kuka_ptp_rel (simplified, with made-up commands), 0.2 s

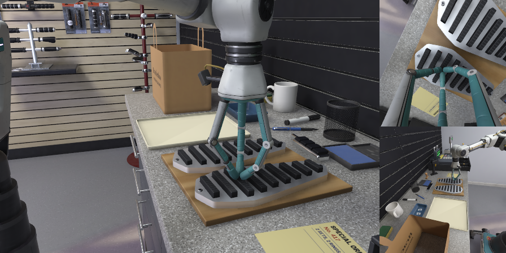R joints 128 52 -124 103 107 -80 32, 597 -323 47, 1 0 -100, 98 20 1, 3, tips 0 -9 200, 7 4 199, -7 4 199. Torso joints 289. Base. Camera 432 -833 323, 13 94 -33, 99 -14 -1

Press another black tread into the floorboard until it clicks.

PTP_REL {A1 0.36, A2 -0.28, A3 0.21, A4 -0.64, A5 0.58, A6 -0.58, A7 -0.40}
GRIP(5.5)
SET_middle({middle_x 0.0, middle_y 1.1, middle_z 0.2})
SET_base({forward 0.3, left 0.2, turn_left -0.02})
